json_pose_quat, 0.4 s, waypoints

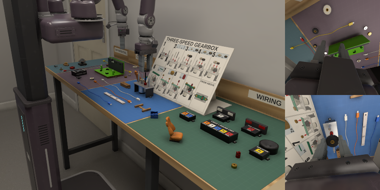R 337 -194 138, 0 0 -100, -100 0 0, 34. L 500 279 153, 0 -1 -100, -55 -84 0, 40. Base. Camera -378 -1159 464, 55 76 -36, 81 -58 1
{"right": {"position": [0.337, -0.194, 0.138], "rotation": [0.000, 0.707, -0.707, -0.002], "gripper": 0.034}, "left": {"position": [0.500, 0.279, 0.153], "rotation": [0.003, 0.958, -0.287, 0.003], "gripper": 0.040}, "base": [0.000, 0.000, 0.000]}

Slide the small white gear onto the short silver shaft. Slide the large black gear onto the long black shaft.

{"right": {"position": [0.337, -0.193, 0.138], "gripper": 0.029}, "left": {"position": [0.529, 0.359, 0.123], "rotation": [-0.002, 0.982, -0.191, 0.004]}}
